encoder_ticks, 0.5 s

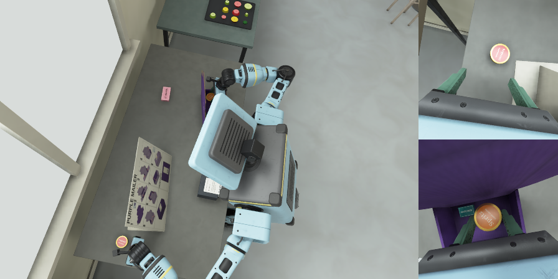R joints 123 113 -98 133 85 -69 4, 331 -477 123, 33 9 -94, 27 -96 0, 57. L joints 107 72 -87 102 74 -67 33, 545 434 85, 33 1 -94, 0 -100 -1, 94. Torso joints 391. Base. Camera 304 382 1464, -1 -40 -92, -98 -19 9
3447,3338,931,3556,3011,1268,2095,57,3264,2866,1064,3206,2892,1283,2424,94,391,0,0,2048

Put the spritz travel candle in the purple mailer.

3396,3264,793,3510,2888,1425,2154,52,3266,2867,1065,3207,2893,1281,2424,94,390,0,0,2048
